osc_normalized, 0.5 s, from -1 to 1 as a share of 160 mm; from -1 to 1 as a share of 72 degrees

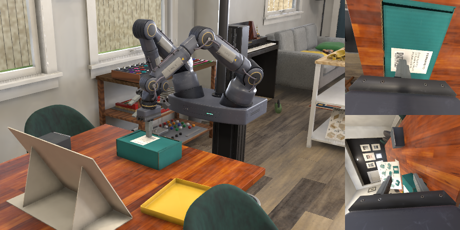R 422 -220 143, 94 -3 -34, -34 1 -94, 60. L 545 -26 97, 3 0 -100, 100 -3 3, 0. Base. Camera 1845 1018 734, -78 -55 -31, -58 82 0

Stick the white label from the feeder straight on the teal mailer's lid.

[-0.003, 0.000, 0.002, 0.000, 0.000, 0.000, -0.08, -0.110, 0.001, -0.091, 0.000, 0.000, 0.000, 1.00, 0.000, 0.000, 0.000]
